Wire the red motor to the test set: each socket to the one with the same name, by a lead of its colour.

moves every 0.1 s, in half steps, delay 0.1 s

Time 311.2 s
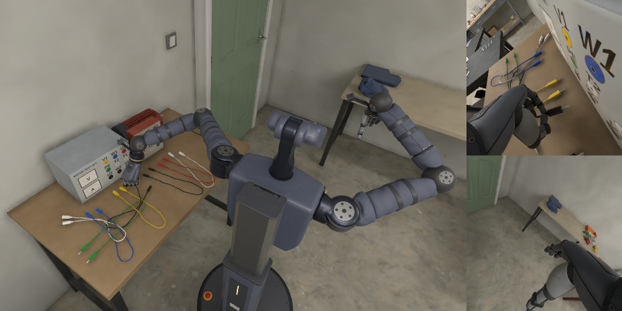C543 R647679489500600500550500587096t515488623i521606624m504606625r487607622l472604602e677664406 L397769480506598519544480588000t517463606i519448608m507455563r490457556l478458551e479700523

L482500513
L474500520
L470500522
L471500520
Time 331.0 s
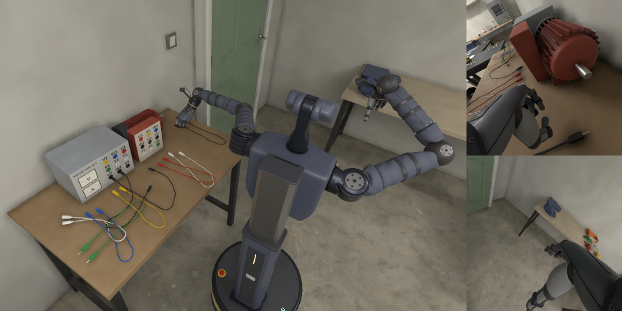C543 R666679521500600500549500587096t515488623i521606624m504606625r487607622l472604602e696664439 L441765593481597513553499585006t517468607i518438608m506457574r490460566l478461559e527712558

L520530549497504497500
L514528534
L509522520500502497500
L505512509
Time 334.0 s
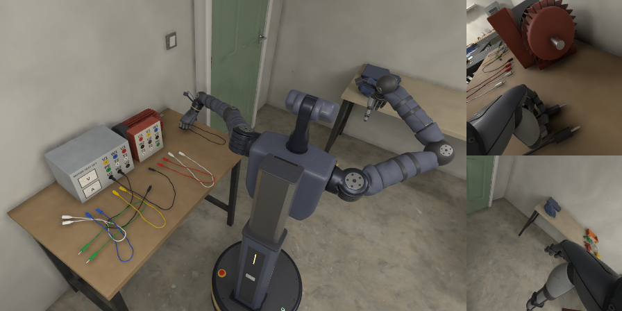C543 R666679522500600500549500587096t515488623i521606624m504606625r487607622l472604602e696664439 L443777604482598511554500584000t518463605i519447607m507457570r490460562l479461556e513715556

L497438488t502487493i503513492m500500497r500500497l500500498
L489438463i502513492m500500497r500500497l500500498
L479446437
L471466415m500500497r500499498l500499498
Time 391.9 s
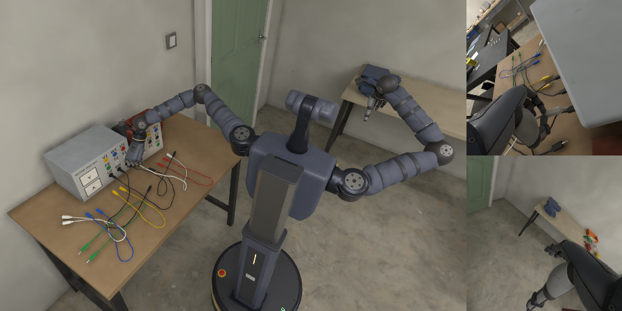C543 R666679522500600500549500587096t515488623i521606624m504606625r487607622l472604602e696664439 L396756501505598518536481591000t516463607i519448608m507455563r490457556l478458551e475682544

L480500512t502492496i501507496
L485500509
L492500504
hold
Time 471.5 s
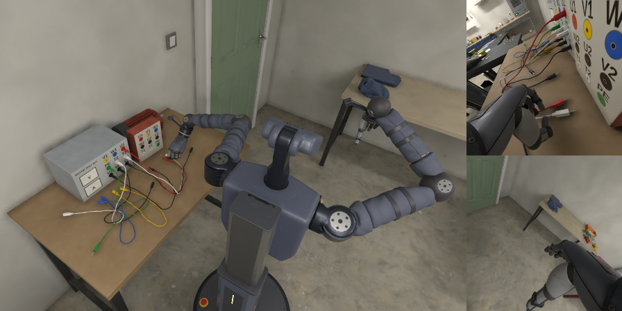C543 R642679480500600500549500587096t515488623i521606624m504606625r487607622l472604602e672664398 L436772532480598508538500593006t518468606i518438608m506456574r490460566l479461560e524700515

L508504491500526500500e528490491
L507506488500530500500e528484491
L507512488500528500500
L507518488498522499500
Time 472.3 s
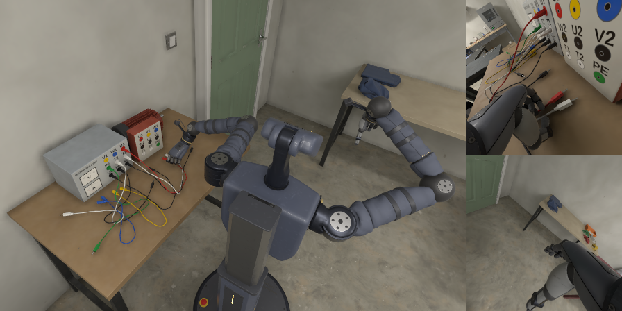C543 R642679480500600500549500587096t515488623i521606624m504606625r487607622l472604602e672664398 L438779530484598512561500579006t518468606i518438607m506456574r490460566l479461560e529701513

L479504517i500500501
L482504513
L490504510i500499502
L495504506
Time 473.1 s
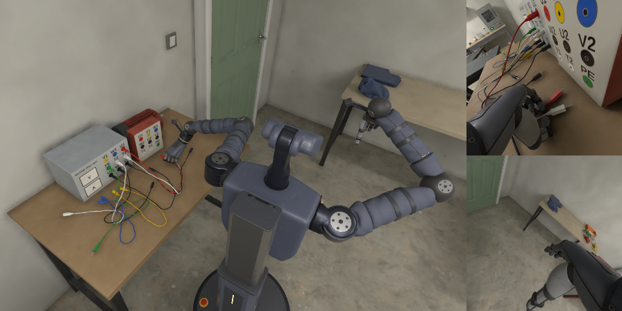C543 R643679480500600500549500587096t515488623i521606624m504606625r487607622l472604602e672664398 L434779533483598512561500579005t518468606i518439607m506456574r490460566l479461560e525702514

L501490506e499488502
L498492512e492490504
L495498516
L494508511i500501499
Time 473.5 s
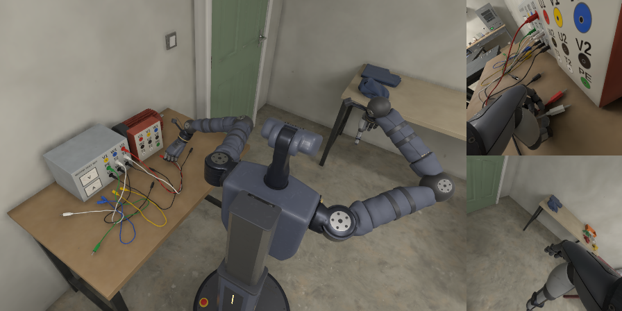C543 R642679480500600500549500587096t515488623i521606624m504606625r487607622l472604602e672664398 L434777534484598513561500579006t518468606i518437609m506456574r490460566l479461560e525701514

L497512503
L502510501
hold
hold
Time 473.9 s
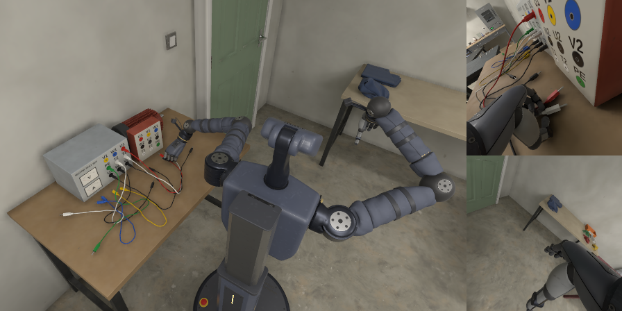C543 R642679480500600500549500587096t515488623i521606624m504606625r487607622l472604602e672664398 L433779535484598512561500579006t518468606i518437608m506456574r490460566l479461560e523702515

Lt500496500i501505500
hold
Lt500496500i501505500
Li500505500
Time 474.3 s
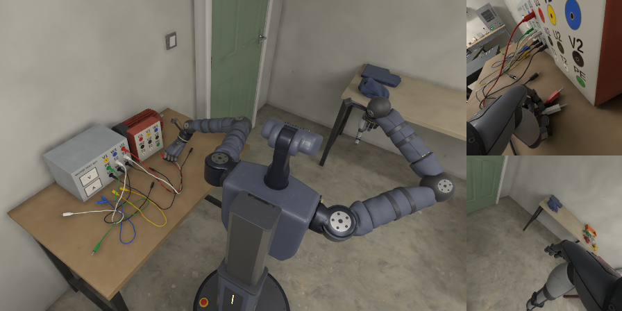C543 R642679480500600500549500587096t515488623i521606624m504606625r487607622l472604602e672664398 L433779535484598512561500579001t518465606i519441608m506456574r490460566l479461560e523702515

Li500505500
Lt500499500i500505500
Lt500502500i500501500
Lt500497497i501505497m500500499r500500499l500500499
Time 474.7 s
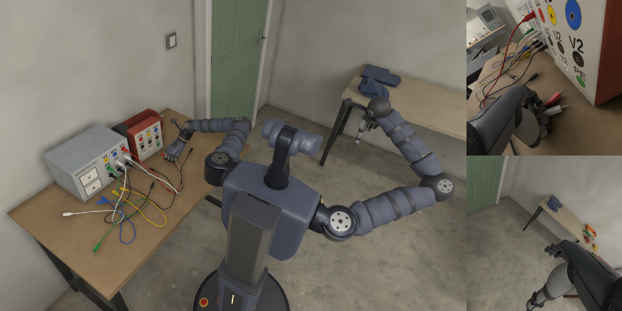C543 R642679480500600500549500587096t515488623i521606624m504606625r487607622l472604602e672664398 L433779535484598513561500579000t518464607i519444608m507456574r490460566l479461560e523702515

Lt501490494i502510494m500500497r500500497l500500497
Lt502486492i503513492l501500497
L500496500m500500497r500500497
L497482497m500500497r500500497l501499497
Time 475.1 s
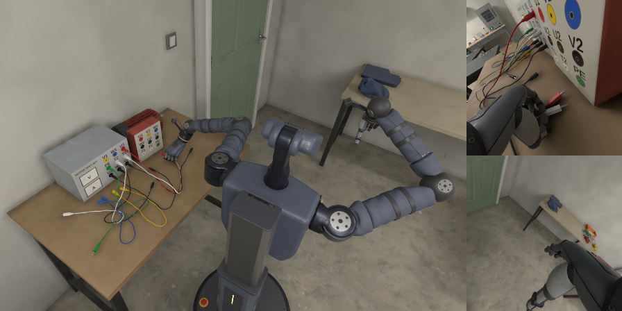C543 R642679480500600500549500587096t515488623i521606624m504606625r487607622l472604602e672664398 L433779535484598513561500579000t518462605i519447607m507456572r490460563l479461557e524702515

L492468488501498498500i502512493m500500497
L480460471504496495500m500500497r500500497l500500498e491456505
Re500500500 L468462451508492493500m500500497r500500497l500500498e474444510
L456474434513486487500
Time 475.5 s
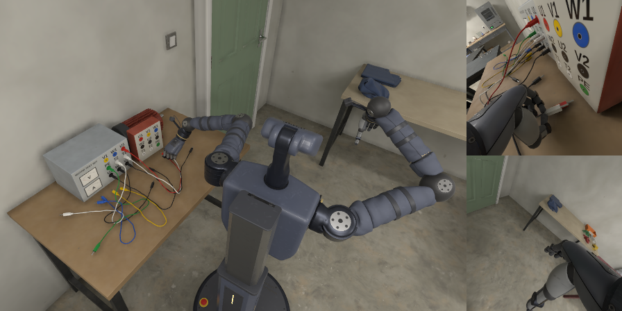C543 R642679480500600500549500587096t515488623i521606624m504606625r487607622l472604602e672664398 L431773533485598514560498580000t518462606i520447607m507456568r490460561l479460554e523697515

L452486428515484484500t501487493m500500497r500499498l500499498
L458494438514484486500
L469498452510488490500e448464504
L479498468507492495500i502512493m500499498r500499499l500499499e460474502
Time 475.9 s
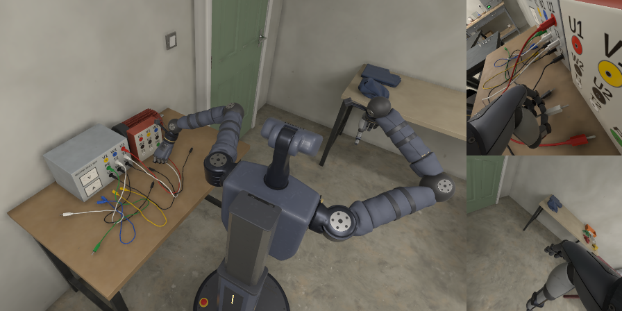C543 R642679480500600500549500587096t515488623i521606624m504606625r487607622l472604602e672664398 L422770519493597522550484585000t518462606i520447607m507456565r490459558l479460552e511686517

L488498480505494497500
hold
L498500499500500500500t502486492r499499499
L500500500
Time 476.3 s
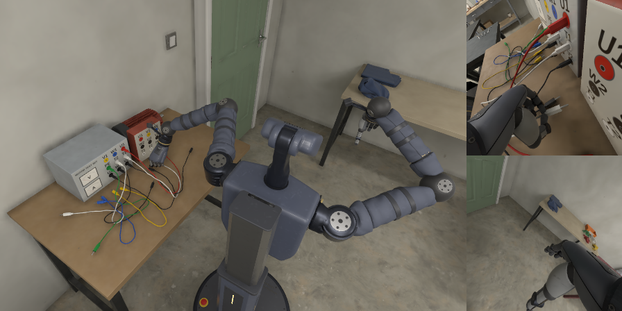C543 R642679480500600500549500587096t515488623i521606624m504606625r487607622l472604602e672664398 L419769515495596526546479586000t517462606i519447607m507455563r490458557l478459551e505682518

hold
L496498502498500499500
L487500510498502496500
L476500517497504495500
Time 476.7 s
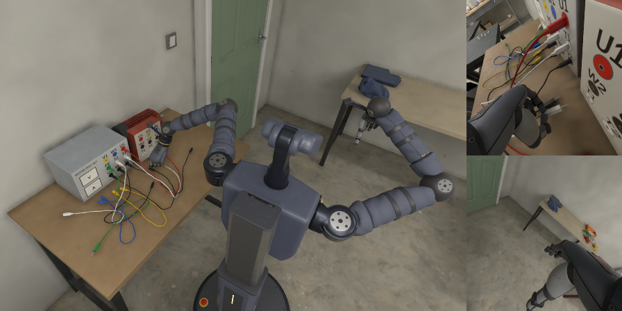C543 R642679480500600500549500587096t515488623i521606624m504606625r487607622l472604602e672664398 L419769515496597525546480586000t517462606i519447607m507455563r490458556l478458551e504682518

L469500519495506493500
L469500519495506493500
L472500519
L479498517
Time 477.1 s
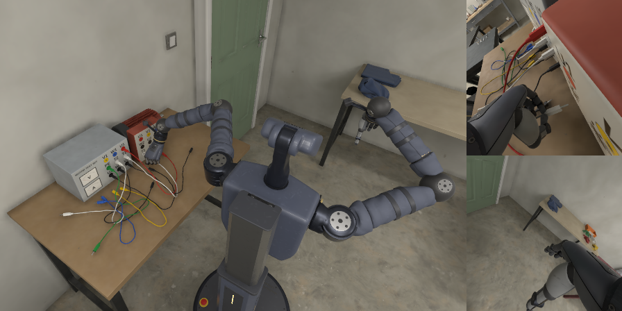C543 R642679480500600500549500587096t515488623i521606624m504606625r487607622l472604602e672664398 L413769519501597522548480585000t517462606i519447607m507455563r490458556l478458551e499684518

L486498512e483498499
L491500505e486494499
Le493498499
L499500502
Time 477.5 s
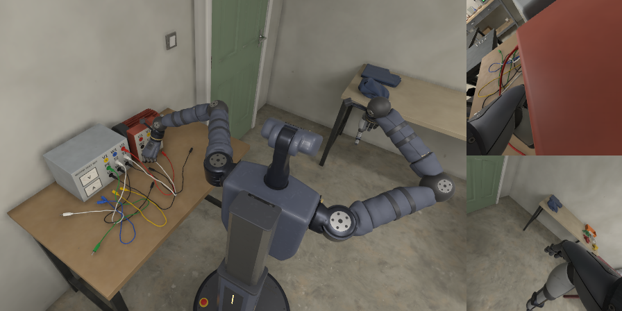C543 R642679480500600500549500587096t515488623i521606624m504606625r487607622l472604602e672664398 L410769521501598522549480585000t517462606i519447607m507455563r490458556l478458551e495685518

hold
hold
hold
L496500505
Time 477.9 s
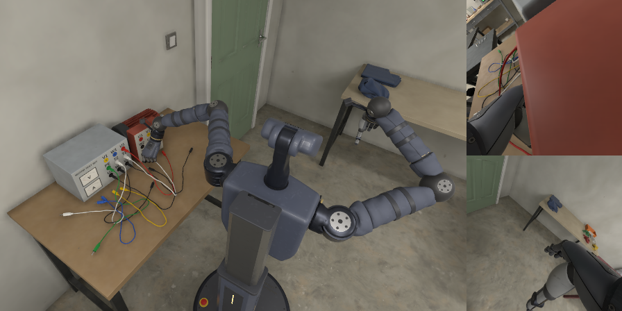C543 R642679480500600500549500587096t515488623i521606624m504606625r487607622l472604602e672664398 L410769521501598522549480585000t517462606i519447607m507455563r490458556l478458551e495685518

L494498508t503479486i504519486m500500501
L490498510t505474480i506524480r500499500
L488500508t505473479
L487500510500498500500m500500499
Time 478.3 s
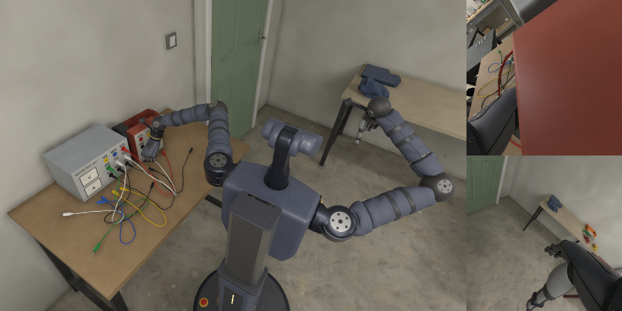C543 R642679480500600500549500587096t515488623i521606624m504606625r487607622l472604602e672664398 L409769522501598522549480585000t517461606i519447607m507455563r490457556l478458551e494686518

L487500513i506525479
L484500513502496501500t505473478r500500499
L484502513502496501500
hold
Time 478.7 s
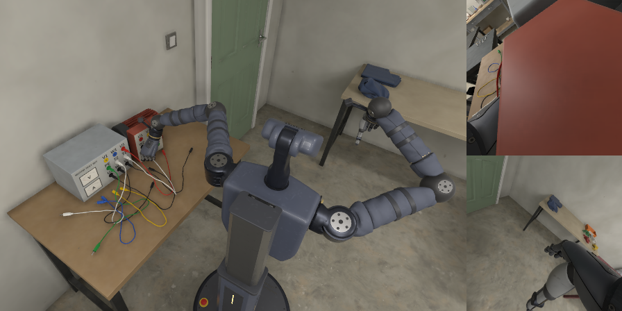C543 R643679480500600500549500587096t515488623i521606624m504606625r487607622l472604602e672664398 L407769524501598522547480586000t516461606i519447608m507455563r490457556l478458551e492687518

L490500512500500500500
L491502511
hold
hold
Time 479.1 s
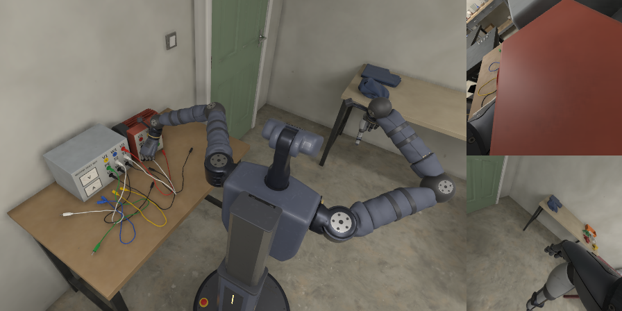C543 R643679480500600500549500587096t515488623i521606624m504606625r487607622l472604602e672664398 L407769524501598522545480587000t515460606i519447608m507455562r490457556l478459551e492688518

L496502505500506500500t506480485i505519485m500500503r500501502l500501501
L500502497500508500500t503495495i501504495m500501506r500501503l501501503
L501504498500506500500t502506501i499493500m499501510r500502508l501502507
L501502498t502508502i499491500m500500505r500501505l500501504
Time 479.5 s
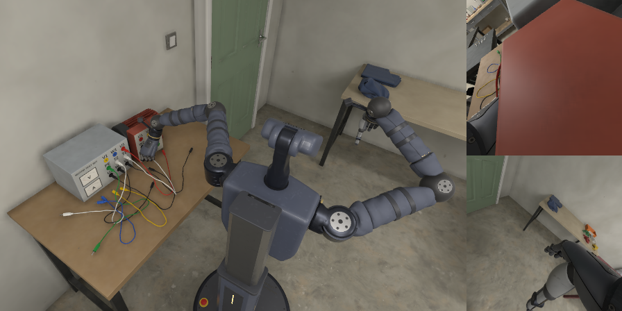C543 R642679480500600500549500587096t515488623i521606624m504606625r487607622l472604602e672664398 L407769523501597522548480585000t516462606i519446607m507456567r490458559l479460553e492687518

Lt502508502i499491501m500500502
Lt501504500i500496501m500500502r500500502l500500502
Lt500501499r500501503l501501503
Li500501500m500500503r500500502
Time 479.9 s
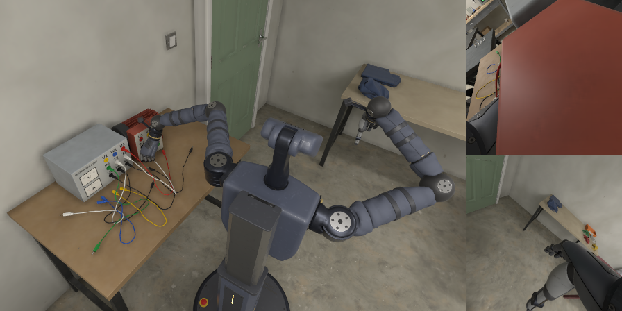C543 R642679480500600500549500587096t515488623i521606624m504606625r487607622l472604602e672664398 L407769523501598522549480585007t518469607i518437608m506457573r490460564l478461558e493687518

L500502500t500499500r500500502
Lt500499500r500500501
hold
Ll500499500
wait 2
L505488497t499509500i499492500
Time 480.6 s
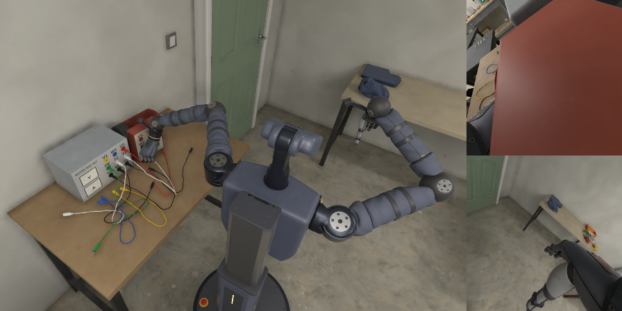C543 R642679480500600500549500587096t515488623i521606624m504606625r487607622l472604602e672664398 L407770523501598522549480585006t518468607i518438608m507457574r490460566l479461559e493687518

L511476493t497515501i498485500
L524466483500504503500t497513500i498487500e532466498
L536466478498510506500
L540474498496520512500t501502499
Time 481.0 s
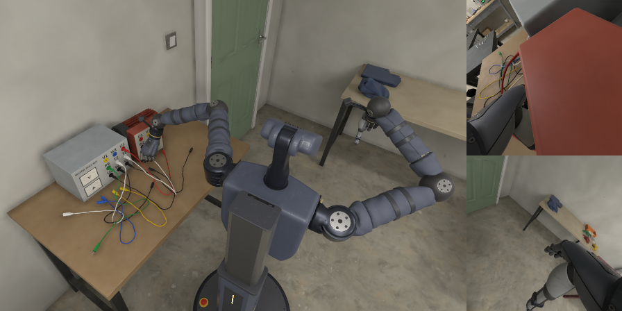C543 R642679480500600500549500587096t515488623i521606624m504606625r487607622l472604602e672664398 L410765522501597522550480584025t515481607i516425608m507457574r490460566l479461559e496683518

L538486526494526513500t501501500
L534496540493528515500
L531504545492530517500e558520495
L529514541495528516500
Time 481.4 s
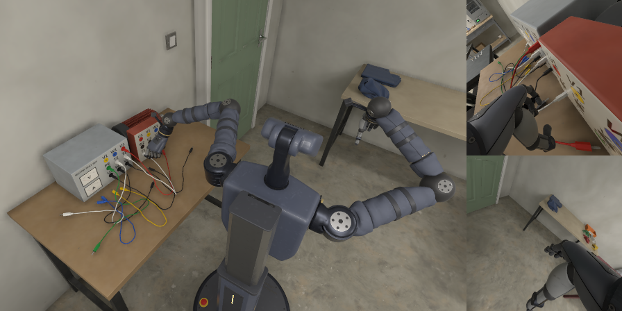C543 R643679480500600500549500587096t515488623i521606624m504606625r487607622l472604602e672664398 L418762525495598519565489575028t516483607i516423608m507457574r490460566l479461559e510683517

L527522537496524515500t501495500i501504500
L523532532497518510500t502487500i502512500
L521540532498510506500i501512500
L514536524499504502500
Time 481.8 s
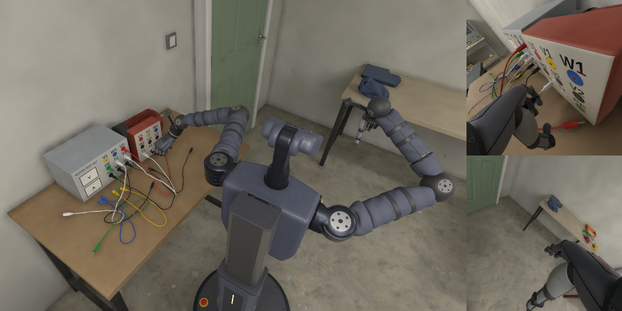C543 R642679480500600500549500587096t515488623i521606624m504606625r487607622l472604602e672664398 L423766533488598517578499562021t517478607i517428608m507457574r490460566l479461559e520690516

L510528513500502500500i500505500
L505514504500502500500t500498500
Lt499504498i501504498
L500498500t500493495i502512494m500500497r500500498l500500498
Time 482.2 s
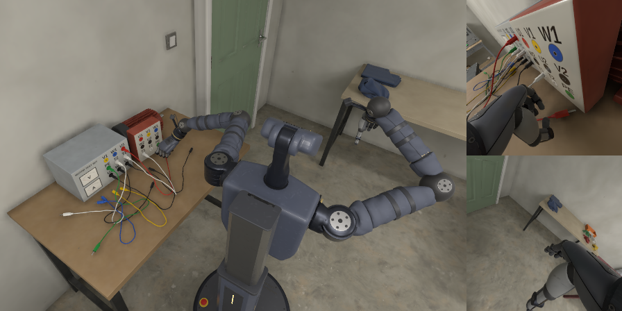C543 R642679480500600500549500587096t515488623i521606624m504606625r487607622l472604602e672664398 L425772536488598516580500560007t518469607i518437608m507457574r490460566l479461559e522695516

Lt500499499i500501499m499500500r499500500l501500500
Lt501492498i501505498m500500499r500500498l500500499
Lt500502502i499494503m500500502r500500501l500500501
L497502503500502500500t499507502i498490503e493494502
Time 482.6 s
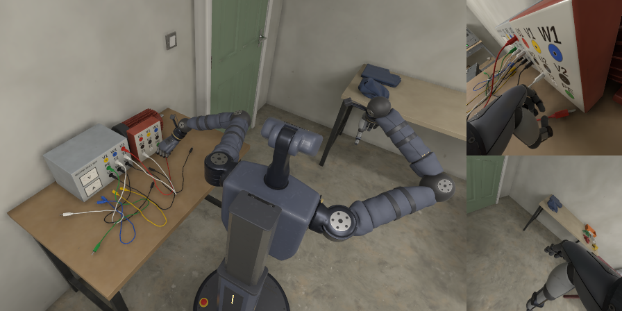C543 R642679480500600500549500587096t515488623i521606624m504606625r487607622l472604602e672664398 L425772536488598516580500560000t518465604i519444605m506457573r490460565l479461558e521695516

L494504511500508500500
L489508520502514501500
L486512524502516501500t500502500
L487518523500514500500
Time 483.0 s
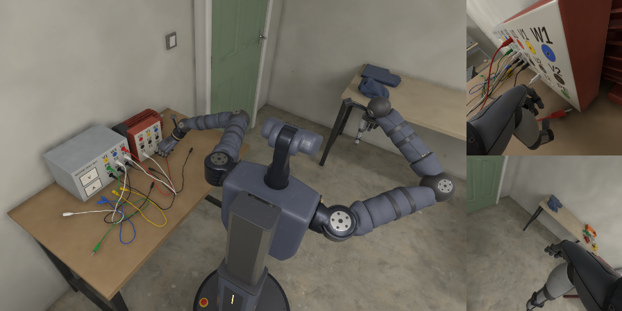C543 R642679480500600500549500587096t515488623i521606624m504606625r487607622l472604602e672664398 L424773539488598517583500556013t517473606i517433608m506457574r490460566l478461559e520694516

L492524514
L497524507
L499518502
L500512500
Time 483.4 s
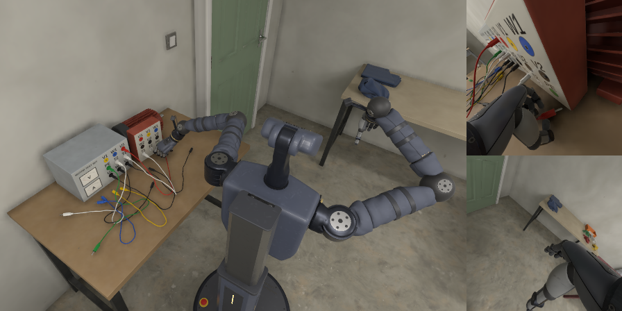C543 R642679480500600500549500587096t515488623i521606624m504606625r487607622l472604602e672664398 L422778542489598518586500550013t517473606i517433608m506457574r490460566l478461559e517698517

hold
hold
hold
Lt500495500i500505500
hold
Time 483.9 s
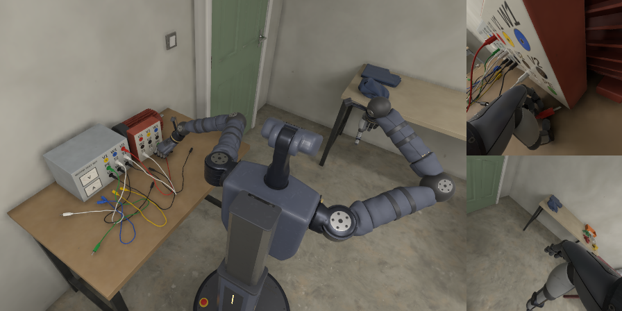C543 R642679480500600500549500587096t515488623i521606624m504606625r487607622l472604602e672664398 L422779542489598518586500551012t517472606i517434608m506457574r490460566l478461559e517699517

Li501505500
Li501505500
Lt500499500i501505500
Lt500498500i500505500
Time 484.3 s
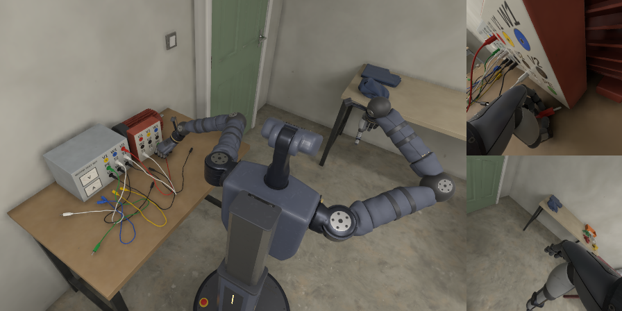C543 R642679480500600500549500587096t515488623i521606624m504606625r487607622l472604602e672664398 L422779542489598518586500551005t517468606i518440608m506457574r490460566l478461559e517699517

Lt500497500i500501500
Lt501495497i501506496m500500499r500500499l501500499
Lt502488493i503512492m500500497r500500497l501500497
Lt503483490i504517488
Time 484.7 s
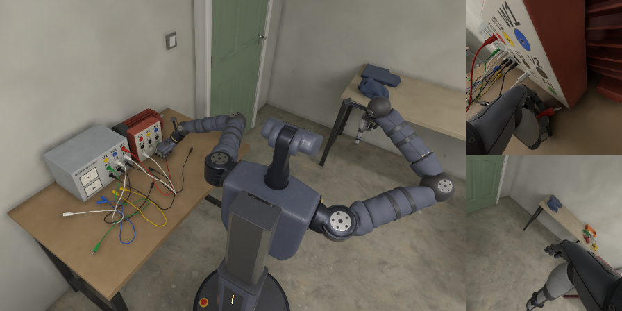C543 R642679480500600500549500587096t515488623i521606624m504606625r487607622l472604602e672664398 L422779542489598518586500551001t518466605i520443607m506457573r490460565l479461558e517699517

L500496500t502484491i502516490m500500497r500500497l501500497
L502490501t502483491i500516491m500500497r500500497
L509484505500502500500t502484492i503515492m500500497l500500498
L515484510500504500500t501489495i502511495m500500497r500500497l500500498e508480499
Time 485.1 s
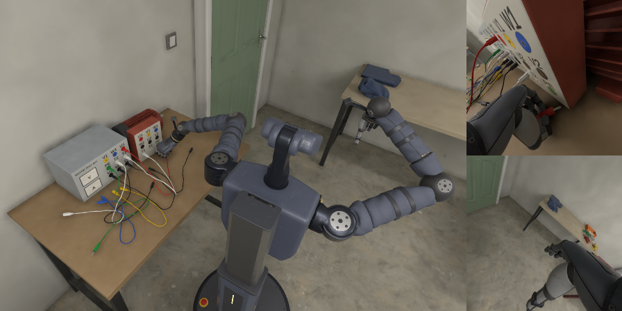C543 R642679480500600500549500587096t515488623i521606624m504606625r487607622l472604602e672664398 L423777543489598518587500550000t518466606i519444607m506457569r490460561l479461555e518698517

L524488514500508500500t500493497i501507497m500500497l500500498e515478497
L531494519500514500500t501493496m500500497r500499497l500499498e521484496
L538498523500516500500m500500497l500499498e528490494
L543498527500518500500m500500497r500499498e532494492
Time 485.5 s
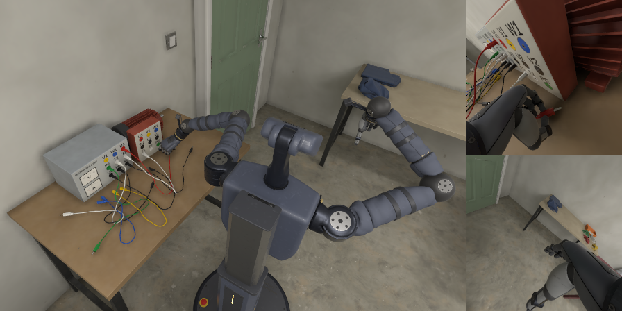C543 R642679480500600500549500587096t515488623i521606624m504606625r487607622l472604602e672665398 L429776546491598519591500542001t518466606i519444608m506456565r490459558l479460552e522694516

L544498528500518500500e532490489
L538502523500516500500m500499498r500499499l500499499
L532504521500514500500
L526510516500510500500
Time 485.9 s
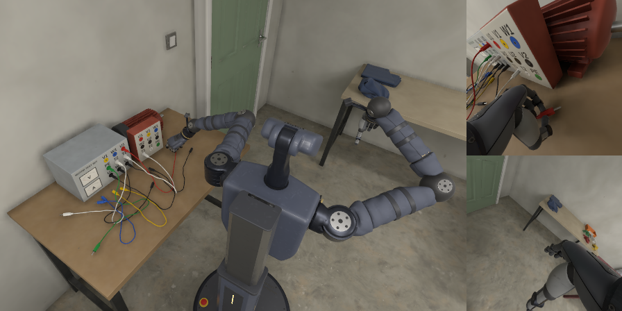C543 R642679480500600500549500587096t515488623i521606624m504606625r487607622l472604602e672664398 L438776552493598520595500531001t518466606i519444608m506456563r490459557l478459551e527693514

L517514511m500499500r499499499
L508514506
L503510503t500496498i501504498
Lt501500500i500501500m500501500r501501501
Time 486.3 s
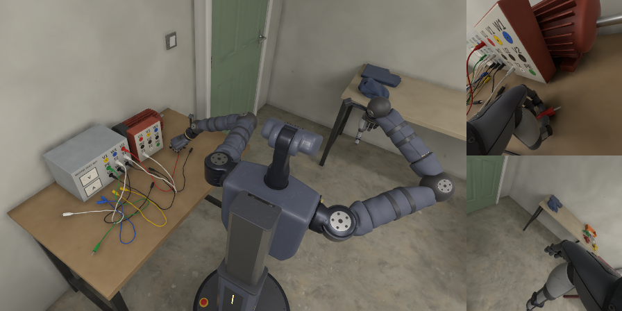C543 R642679480500600500549500587096t515488623i521606624m504606625r487607622l472604602e672664398 L440779553494598520596500529002t518466606i519443608m506455563r490458556l478458551e529695513

Lt500502500i500499500
L500500500t500503500i500498500
Lt500504500i500497499
Lt500507501i499491500m500500503r500500502l500501501
